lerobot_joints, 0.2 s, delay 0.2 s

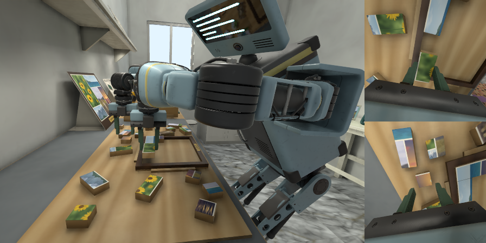R joints 135 7 -111 60 -69 80 -38, 626 -55 63, 0 0 -100, -100 6 0, 51. L joints 125 30 -90 99 93 -91 -21, 517 116 66, 0 0 -100, -100 -1 0, 38. Torso joints 337. Base. Camera 488 651 291, -15 -96 -25, -99 14 4
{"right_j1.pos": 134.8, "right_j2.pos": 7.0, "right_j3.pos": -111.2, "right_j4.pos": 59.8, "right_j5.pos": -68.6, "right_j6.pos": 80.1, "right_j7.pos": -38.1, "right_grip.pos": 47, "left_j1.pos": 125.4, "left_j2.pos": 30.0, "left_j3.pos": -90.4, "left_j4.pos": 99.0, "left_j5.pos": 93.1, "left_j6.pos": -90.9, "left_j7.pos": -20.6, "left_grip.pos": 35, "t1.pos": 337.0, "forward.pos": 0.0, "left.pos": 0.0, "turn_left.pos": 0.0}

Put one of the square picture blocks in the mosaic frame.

{"right_j1.pos": 133.0, "right_j2.pos": 8.9, "right_j3.pos": -112.1, "right_j4.pos": 61.8, "right_j5.pos": -70.2, "right_j6.pos": 77.8, "right_j7.pos": -38.0, "right_grip.pos": 47, "left_j1.pos": 124.1, "left_j2.pos": 29.9, "left_j3.pos": -90.9, "left_j4.pos": 99.1, "left_j5.pos": 91.8, "left_j6.pos": -89.9, "left_j7.pos": -20.5, "left_grip.pos": 27, "t1.pos": 337.0, "forward.pos": 0.0, "left.pos": 0.0, "turn_left.pos": 0.0}
